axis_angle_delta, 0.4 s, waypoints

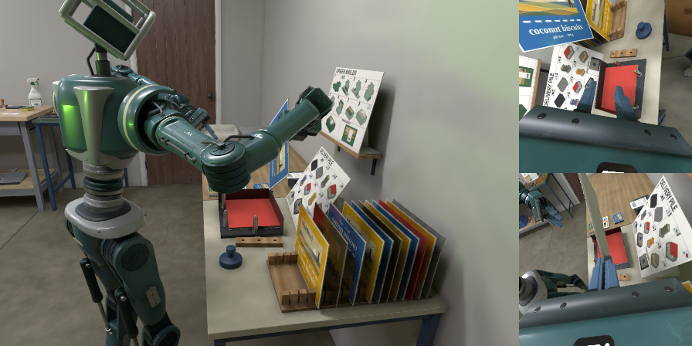R 365 -416 422, 45 67 -59, 77 -63 -13, 2. L 397 -37 332, 10 -77 -63, -47 52 -71, 33. Base. Camera -432 -953 651, 73 59 -34, 64 -77 4

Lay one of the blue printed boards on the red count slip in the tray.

right position: 4.6 10.5 1.0; rotation: 0.65 0.68 0.35 31.5; gripper: 0.0
left position: -0.8 6.0 10.4; rotation: -0.51 -0.73 -0.45 21.6
base: 0.0 0.0 0.0
